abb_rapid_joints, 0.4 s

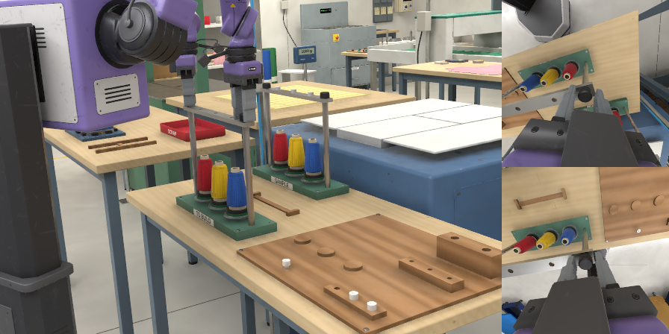R joints 159 11 13 128 -15 -42 66, 392 -196 279, -1 0 -100, -43 -90 0, 37. L joints 87 30 94 91 51 113 -28, 524 84 280, 0 -1 -100, 79 61 -1, 37. Torso joints 838. Base. Camera -784 -1088 534, 77 58 -25, 59 -81 -6
T_ROB_R: MoveAbsJ [159.1,11.2,13.4,128.4,-14.6,-42.2,66.2], vmax, fine, tool0;
T_ROB_R: g_MoveTo 37.1;
T_ROB_L: MoveAbsJ [87.5,29.6,93.6,90.7,51.3,112.6,-28.3], vmax, fine, tool0;
T_ROB_L: g_MoveTo 36.5;
Set_torso [838.2];
Set_base [0.0,0.0,0.0];

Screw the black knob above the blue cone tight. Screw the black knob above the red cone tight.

T_ROB_R: MoveAbsJ [153.6,27.4,21.4,128.2,-35.4,-53.8,24.8], vmax, fine, tool0;
T_ROB_L: MoveAbsJ [80.7,28.7,102.1,90.6,40.8,120.6,30.7], vmax, fine, tool0;
